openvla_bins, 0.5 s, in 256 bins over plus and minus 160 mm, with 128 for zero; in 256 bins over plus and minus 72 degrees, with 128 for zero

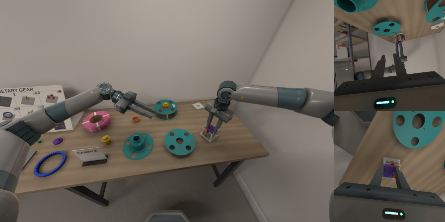R 264 103 657, 2 74 68, -60 -53 59, 39. L -80 13 583, 90 44 6, 26 -63 73, 30. Base. Head 0 41. Camera 604, 0 -75 -66

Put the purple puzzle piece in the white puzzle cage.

128 133 133 128 128 128 65 128 128 128 128 128 128 59 128 128 128 128 128
